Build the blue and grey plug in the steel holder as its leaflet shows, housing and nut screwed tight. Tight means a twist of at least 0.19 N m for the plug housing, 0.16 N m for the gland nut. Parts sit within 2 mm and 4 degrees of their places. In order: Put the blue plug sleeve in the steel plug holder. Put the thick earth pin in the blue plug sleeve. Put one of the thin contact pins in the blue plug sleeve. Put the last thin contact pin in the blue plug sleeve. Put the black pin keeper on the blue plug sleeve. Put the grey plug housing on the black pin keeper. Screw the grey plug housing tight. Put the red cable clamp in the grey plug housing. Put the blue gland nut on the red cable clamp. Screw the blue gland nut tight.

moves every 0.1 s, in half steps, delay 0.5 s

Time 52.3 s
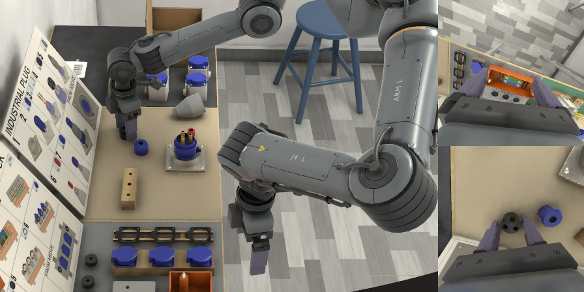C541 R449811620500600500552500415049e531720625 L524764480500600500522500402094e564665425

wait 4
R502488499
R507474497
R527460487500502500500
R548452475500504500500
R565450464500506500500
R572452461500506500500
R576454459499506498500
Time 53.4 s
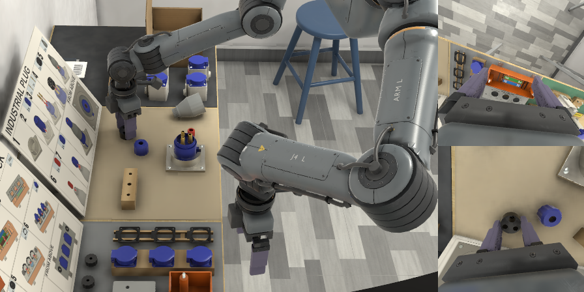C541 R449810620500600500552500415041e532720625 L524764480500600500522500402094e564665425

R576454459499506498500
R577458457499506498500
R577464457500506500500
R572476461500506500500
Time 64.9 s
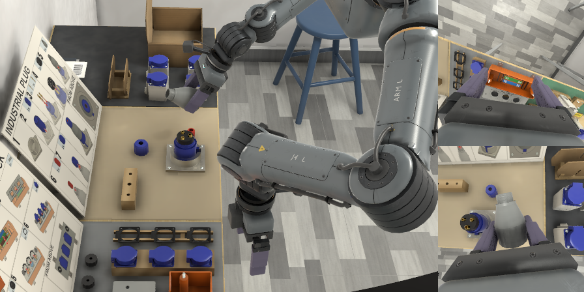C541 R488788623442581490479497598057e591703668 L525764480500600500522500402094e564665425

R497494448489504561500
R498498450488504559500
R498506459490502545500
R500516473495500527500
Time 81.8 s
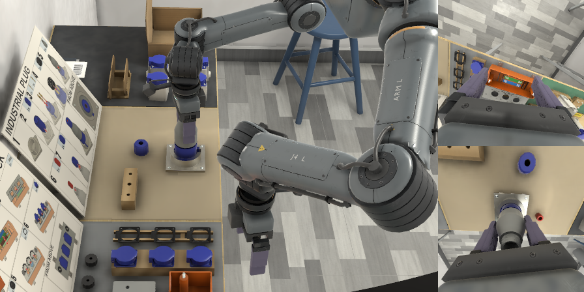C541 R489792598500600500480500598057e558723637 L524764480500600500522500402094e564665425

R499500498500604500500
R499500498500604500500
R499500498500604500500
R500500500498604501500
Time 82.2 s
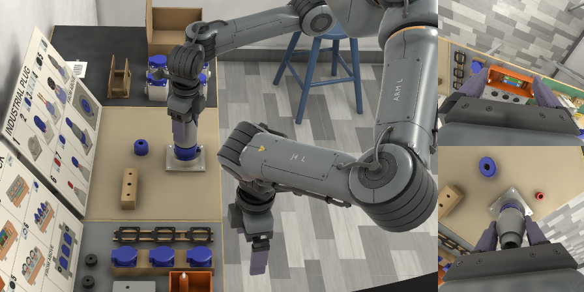C541 R489793598500600500554500584057e565723633 L524764480500600500522500402094e564665425

R500500500498604501500
R501500497500604500500
R499500498499604498500
R499500498499602498500
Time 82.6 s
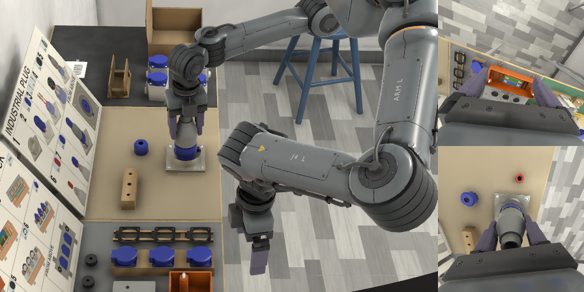C541 R489793598500600500598500519057e570722632 L524764480500600500522500402094e564665425

R499500498500602500500
R500500500498604501500
R500500500498604501500
R501500497500602500500
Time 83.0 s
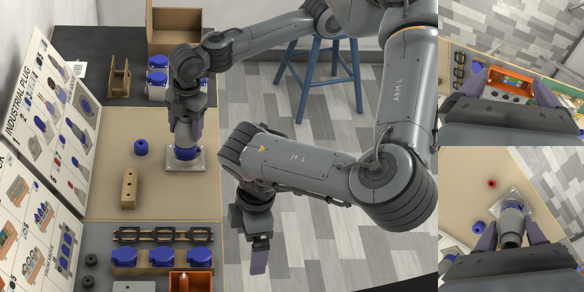C541 R489793598500600500582500443057e572722631 L524764480500600500522500402094e564665425

R499500498500604500500
R499500498500604500500
R499500498500602500500e486502467
R500500500498602501500
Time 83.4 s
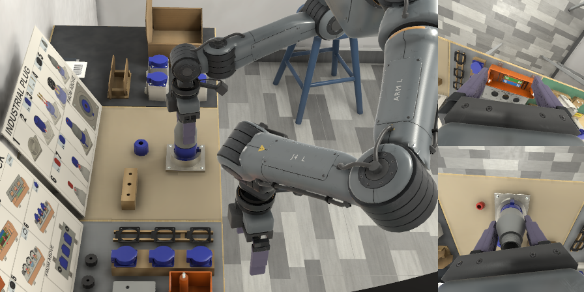C541 R489793598500600500516500401057e572722628 L525764480500600500522500402094e564665425

R500500500498604501500
R500500500500604500500
R499500498500604500500e485500460
R500500500500602500500e491500477
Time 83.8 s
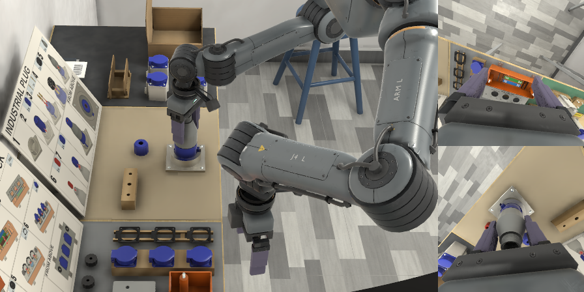C541 R489793598500600500441500420057e570722625 L525764480500600500522500402094e564665425

R500500500500602500500e498500492
R500500500500594500500e501498497
R500498500500568500500e500500500
R500498500500544500500e500500500
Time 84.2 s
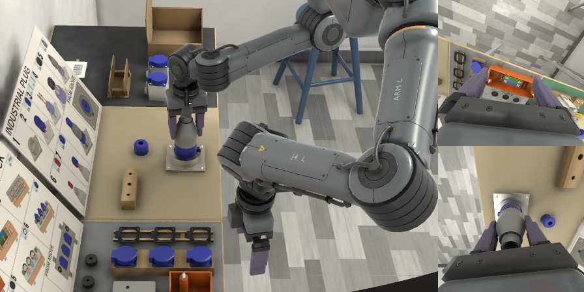C541 R489793598500600500403500477057e567722615 L524764480500600500522500402094e564665425

R500498500500536500500e497502504
R500500500499538498500e497502504
R500500500499538498500e496500502
R500500500500538500500e497500499
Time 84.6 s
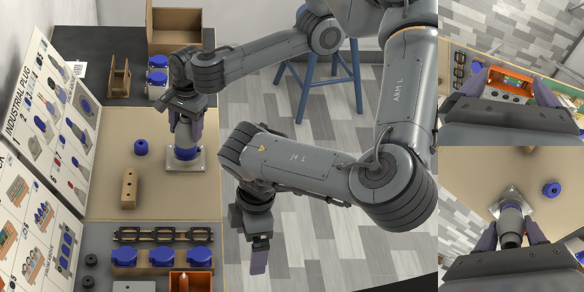C541 R489793598500600500419500559057e566722612 L524764480500600500522500402094e564665425

R500500500500538500500e498500501
R500498500500534500500
R500500500500496500500
hold
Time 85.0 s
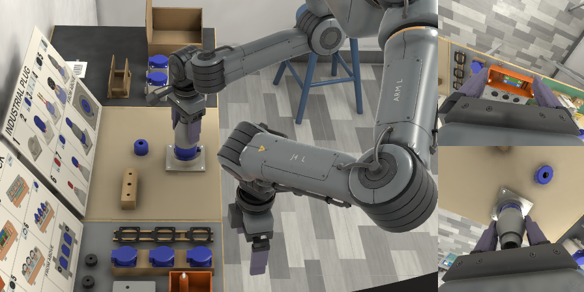C541 R489793598500600500441500581057e566722611 L525764480500600500522500402094e564665425

hold
hold
hold
R500500500500498500513
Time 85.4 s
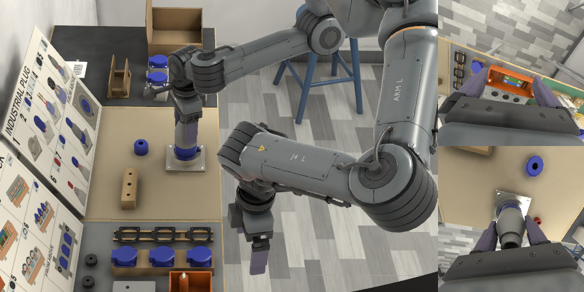C541 R489793598500600500459500591058e566722611 L524764480500600500522500402094e564665425

hold
hold
hold
hold
hold
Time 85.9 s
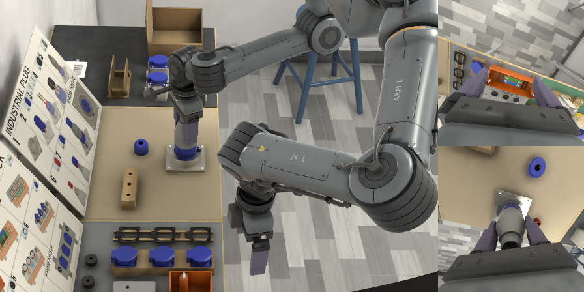C541 R489793598500600500456500590057e566722612 L525764480500600500522500402094e564665425

R500500500
hold
hold
R498488501
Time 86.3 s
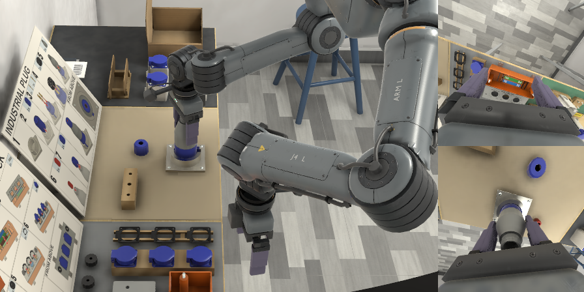C541 R489793598500600500455500589060e566722612 L524764480500600500522500402094e564665425

R498474501
R496452500e462508602
R498434501500498500464e447500643
R504434509500490500500e455490628
R504442509499480498500e481488585
R506464513499462498500e514492538
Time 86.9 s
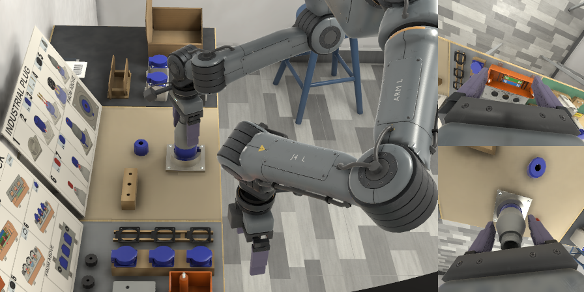C541 R489792598500600500455500589070e566723614 L525764480500600500522500402094e564665425

R505488524499448498500
R506500526499442498500
R503502525500440500500
R502506528500442500500
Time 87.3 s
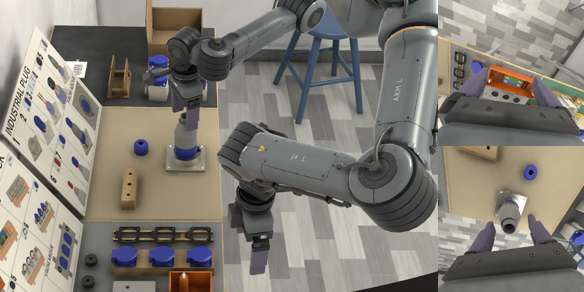C541 R488780599499600500452499588066e556722639 L524764480500600500522500402094e565665425

R502512528500442500500
R504528527500440500500
R504546527500440500500
R504556527500440500500
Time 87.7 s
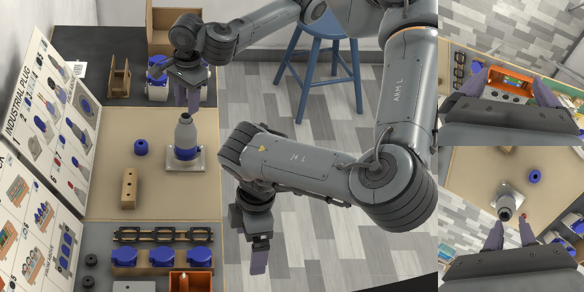C541 R490775603500600500424500565034e561721644 L525764480500600500522500402094e564665425

R503556525501440502500
R502556528501442502500
R502556528500442500500
R503554525500444500500
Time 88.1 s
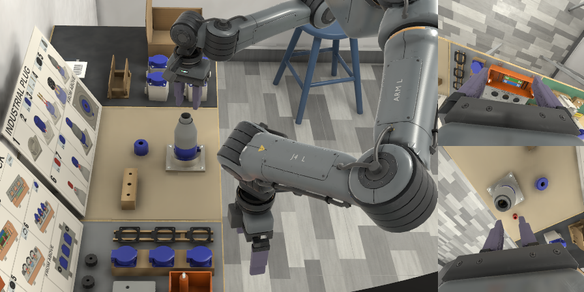C541 R490777608500600500405500531034e569721639 L524764480500600500522500402094e564665425

R502550523501450502500
R501542515501466502500
R499532507500484500500
R499516503500494500500
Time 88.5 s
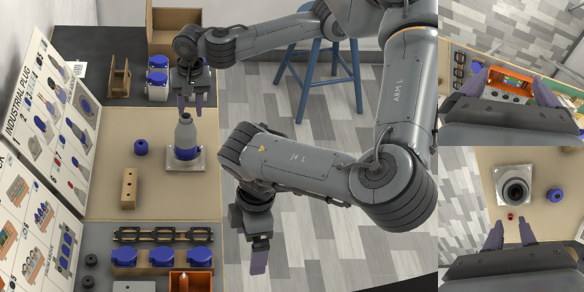C541 R491790614500600500401500485034e577721625 L524764480500600500522500402094e564665425

hold
hold
hold
hold
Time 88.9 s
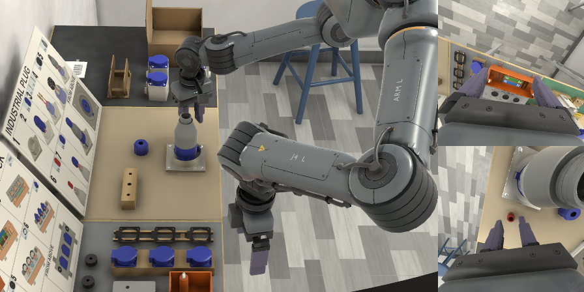C541 R492802620500600500416500446034e577721619 L525764480500600500522500402094e564665425

hold
hold
R500502500500488500500
R500502500500476500500
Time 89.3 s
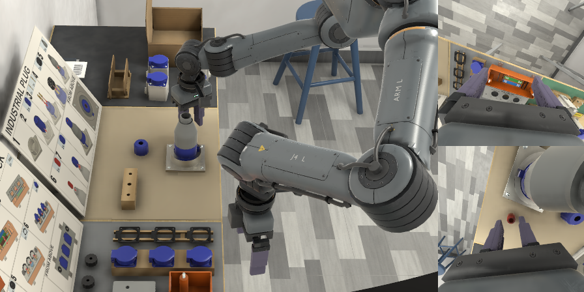C541 R492804620500600500417500444034e577721619 L524764480500600500522500402094e564665425

R500502500500462500500
R500502500498450501500
R500502500498442501500
R500502500500438500500
R500502500500434500500
R500502500500434500500
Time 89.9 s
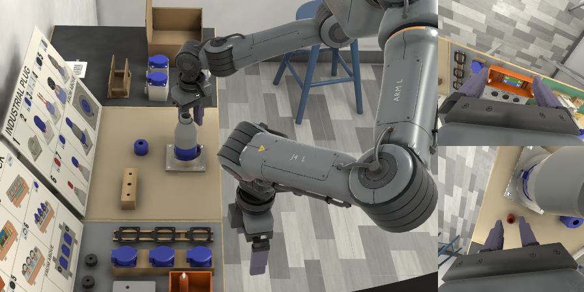C541 R492805620500600500422500437034e577721620 L524764480500600500522500402094e564665425

R500502500500436500500
R500502500500436500500
R500502500500436500500
R500502500500436500500
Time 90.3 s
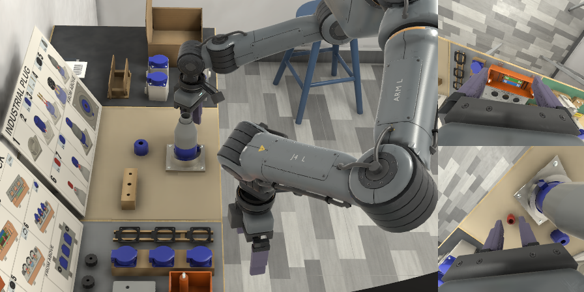C541 R492805620500600500456500410034e577721624 L525764480500600500522500402094e564665425

R500502500500436500500
R500504500500434500500
R500504500499434498500
R498502501499436498500
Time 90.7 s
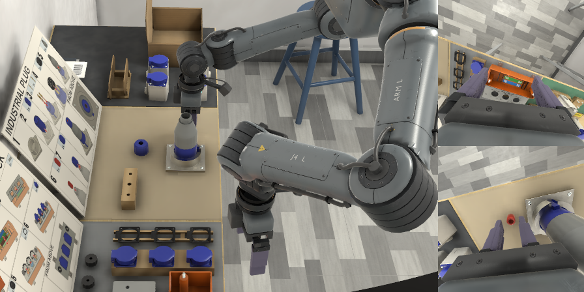C541 R492806620500600500505500400034e577721629 L524764480500600500522500402094e564665425

R498500501498442501500
R500504500498450501500
R502514499500470500500
R500522500500490500500
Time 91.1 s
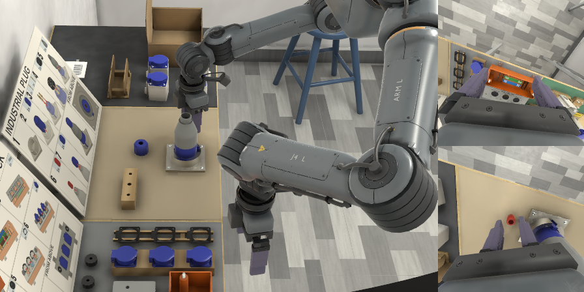C541 R492806620499600500553501415034e575721636 L524764480500600500522500402094e564665425

R500516500
hold
hold
R500500500500500500466
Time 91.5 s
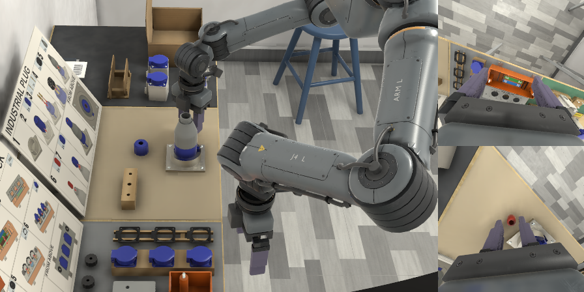C541 R492807620500600500585500447034e571721641 L525764480500600500522500402094e564665425

hold
hold
hold
hold
hold
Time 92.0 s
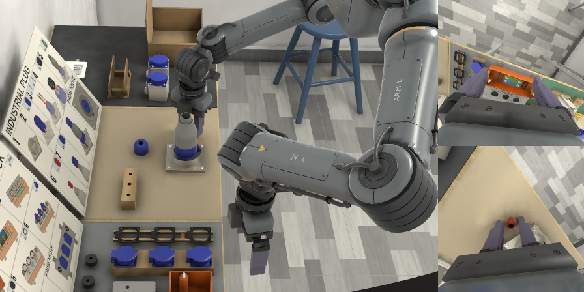C541 R492810620500600500587500451034e570721643 L524764480500600500522500402094e564665425

hold
hold
R500484500
R501464497
R500444491498506501500
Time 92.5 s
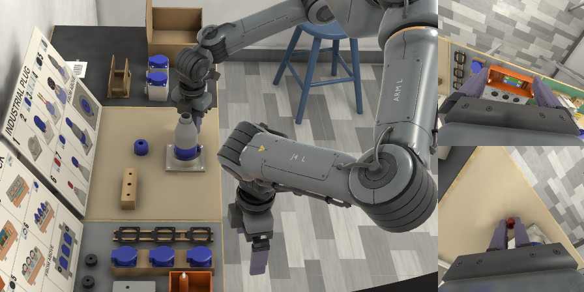C541 R492810620500600500587500451019e570721643 L524764480500600500522500402094e564665425

R498430487500512500500
R498420477502520499500
R495414467500528500500
R495412462499532498500
R495414462501534497500
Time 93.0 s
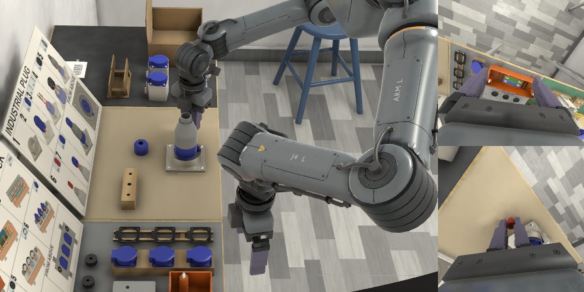C541 R492806620500600500587500451019e571721642 L524764480500600500522500402094e564665425

R493426457502538499500
R493442452500542500500
R493466448500544500500
R493488448500542500500
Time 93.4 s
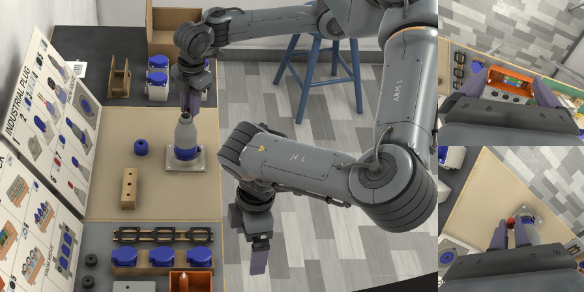C541 R491786614499600499577500436019e577721628 L524764480500600500522500402094e564665425

R494506465500530500500
R498514483499516498500
R499510494
R498502496498502501500
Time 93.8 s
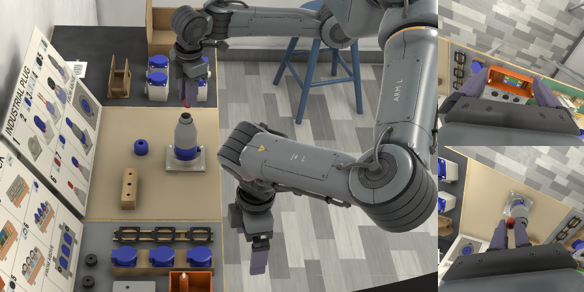C541 R490771604499600500554500416019e577721618 L525764480500600500522500402094e564665425

hold
hold
hold
hold
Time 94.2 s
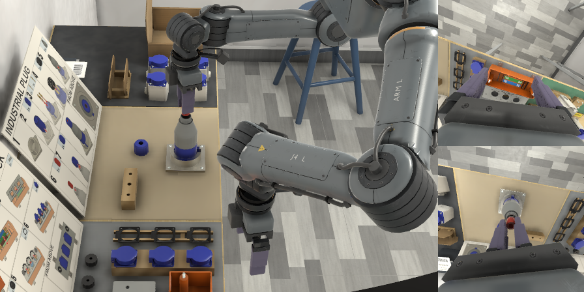C541 R489773598500600500537500407019e574722621 L524764480500600500522500402094e564665425

hold
R503504501502498499500
R503506501
R501510502
R500516500
R500518500
R500518500
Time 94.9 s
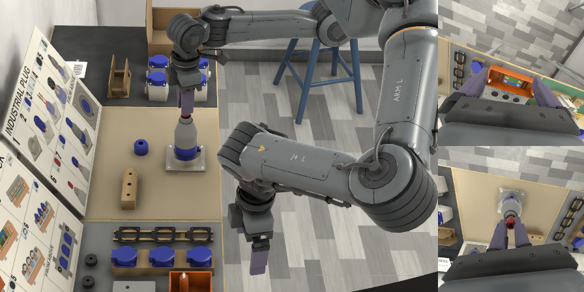C541 R489772598500600499536500407019e574722621 L524764480500600500522500402094e564665425

hold
hold
R500502500500500500510
hold
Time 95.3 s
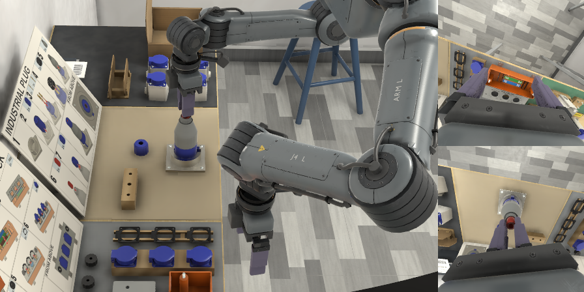C541 R489775598500600500537500407019e574722623 L524764480500600500522500402094e564665425

hold
hold
hold
hold
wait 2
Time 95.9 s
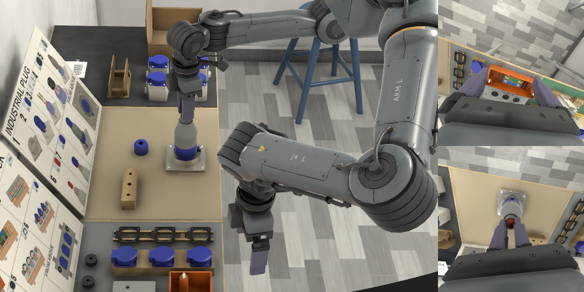C541 R489777598500600500537500407019e574722624 L524764480500600500522500402094e564665425

R500488500
R498474501502498499525
R488466503502494499500e492500473
R473470504500488500500e478502464
R449492509500474500500
R429520514500464500500
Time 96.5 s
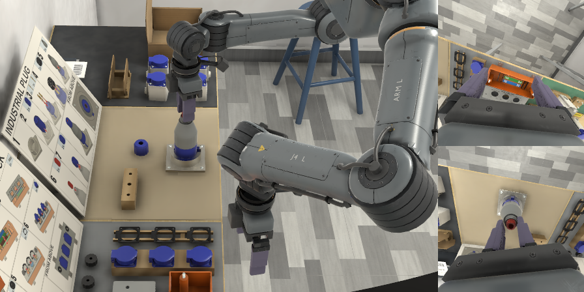C541 R489777598500600500537500407029e574722624 L524764480500600500522500402094e564665425

R427548515500466500500
R435568513500470500500
R445580511500472500500
R449584509498474501500
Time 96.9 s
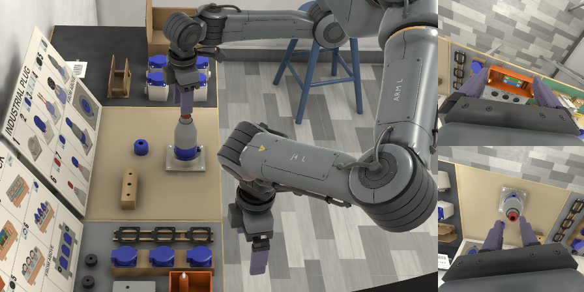C541 R487772598500600501540501408037e572722619 L525764480500600500522500402094e564665425

R453582509499478503500
R460576508499482503500
R477558507500488500500
R490536503500494500500
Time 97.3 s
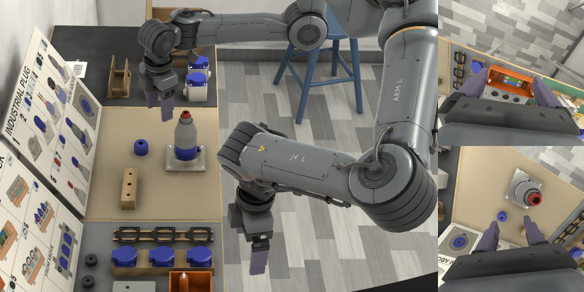C541 R471781601501600501563500423054e556724621 L524764480500600500522500402094e564665425

R498518501
hold
hold
hold
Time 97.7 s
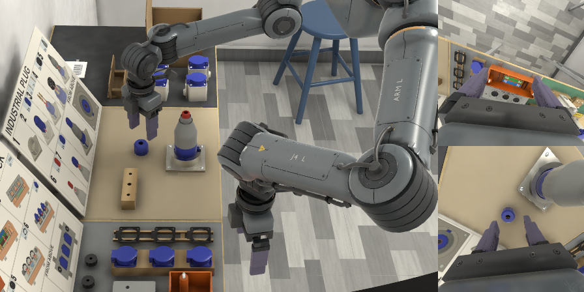C541 R461798603500600501576500435054e541722630 L524764480500600500522500402094e565665425

hold
hold
hold
R500516500
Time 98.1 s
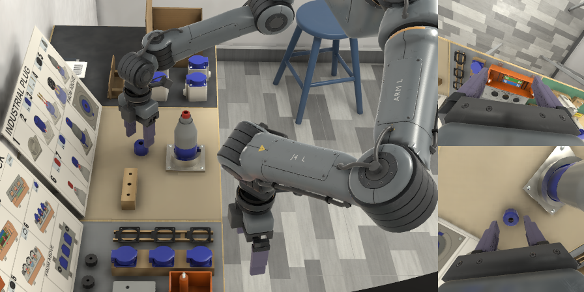C541 R459803604500600501578500437054e538721631 L525764480500600500522500402094e564665425

R500534500
R501540502
R501536502498500501500
R500522500
R500508500
hold
R500500500500500500460
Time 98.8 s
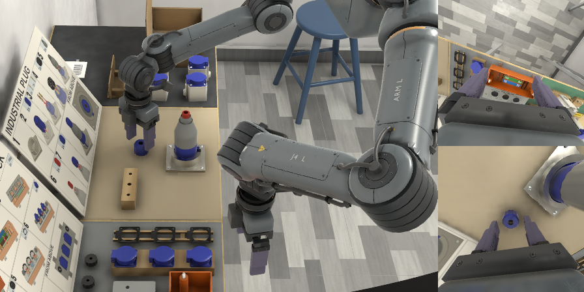C541 R459807604500600501578500437054e537721632 L524764480500600500522500402094e564665425

R501500502500500500460
R500500500500500500460
R500500500
hold
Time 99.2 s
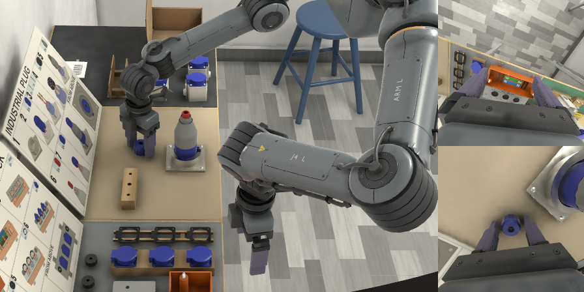C541 R459812604500600500578500437054e535720633 L525764480500600500522500402094e564665425

R500500500500500500460
R500500500500500500490
R500500500500500500490
R500500500500500500490
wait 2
